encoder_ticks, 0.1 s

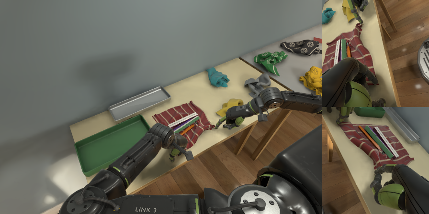R joints 23 51 -45 132 46 -69 29, 344 -126 804, -14 8 -99, 82 58 -6, 0, tips 33 78 95, 29 110 121, 5 40 64, -10 38 59, -22 37 55. L joints 73 58 -96 120 76 -51 -9, 360 157 799, -6 17 -98, -30 94 18, 18, tips 15 -23 124, 15 -70 126, 6 -43 74, -10 -40 66, -21 -39 60. Torso joints 380. Base. Camera 53 390 1515, 59 -32 -74, -50 -87 -2
2310,2629,1539,3546,2566,1263,2374,0,33,78,95,29,110,121,5,40,64,-10,38,59,-22,37,55,2878,2705,955,3416,2910,1470,1950,18,15,-23,124,15,-70,126,6,-43,74,-10,-40,66,-21,-39,60,380,0,0,2048

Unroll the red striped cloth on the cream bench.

2297,2630,1535,3543,2553,1274,2373,0,33,78,95,29,110,121,5,40,64,-10,37,59,-22,37,55,2877,2703,954,3415,2909,1470,1950,19,15,-24,124,15,-72,126,6,-43,74,-10,-41,66,-21,-39,60,380,0,0,2048
